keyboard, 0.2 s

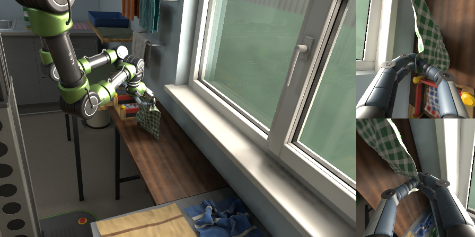R -71 608 1234, 61 73 31, 74 -66 13, 0, tips 0 -1 144, 12 3 146, -12 3 148. L -138 619 1379, 77 60 -20, -63 72 -29, 0, tips 0 10 146, 12 -6 147, -12 -5 148. Base. Camera 822, 5 48 88, 99 -10 0

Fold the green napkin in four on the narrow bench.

R> d19 r12 w8 l1 L> d19 r10 w8 i1 l1
